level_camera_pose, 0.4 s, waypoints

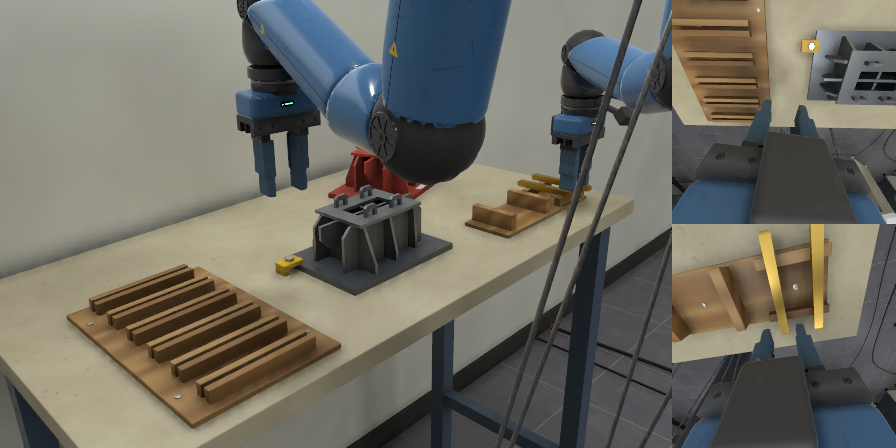R 410 382 1123, 0 100 0, 73 0 68, 34. L -80 267 823, 0 100 0, 84 0 54, 36. Base. Camera 438, -2 37 93, 100 4 0
R603596531500600500573500568034 L480567456500600500584500554036 B500500500

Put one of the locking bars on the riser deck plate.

R602600531501600501574499567034
